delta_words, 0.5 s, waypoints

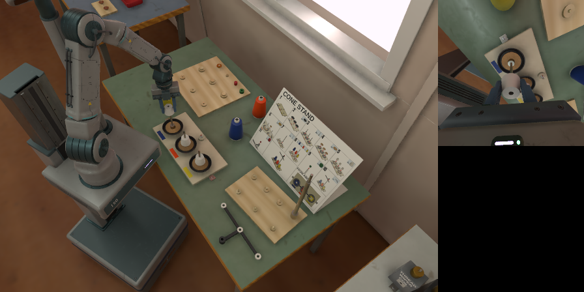R -216 1081 954, 4 98 -21, 98 0 19, 39. Base. Camera 1236, 0 82 58, 100 0 0

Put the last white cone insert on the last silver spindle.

R right 2 down 34 away 2 close 10 B500500500
